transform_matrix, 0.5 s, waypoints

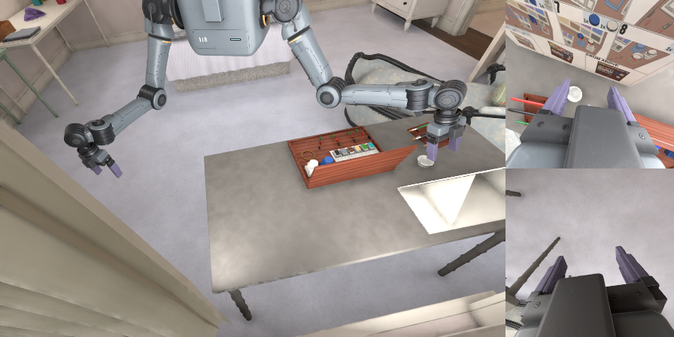R 519 -439 67, 0 0 -100, 0 -100 0, 94. L 292 825 152, 16 30 -94, 52 -83 -17, 72. Base. Camera 992 375 789, -62 -22 -75, -23 97 -9
right matrix: 1.000 0.000 0.000 0.519 0.000 -1.000 0.001 -0.439 0.000 -0.001 -1.000 0.067; gripper: 0.094
left matrix: 0.837 0.523 0.159 0.292 0.465 -0.834 0.296 0.825 0.288 -0.174 -0.942 0.152; gripper: 0.072
base: 0.000 0.000 0.000

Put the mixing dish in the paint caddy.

right matrix: 1.000 0.000 0.000 0.519 0.000 -1.000 0.000 -0.439 0.000 0.000 -1.000 0.067
left matrix: 0.763 0.627 0.160 0.208 0.612 -0.779 0.133 0.843 0.208 -0.004 -0.978 0.070
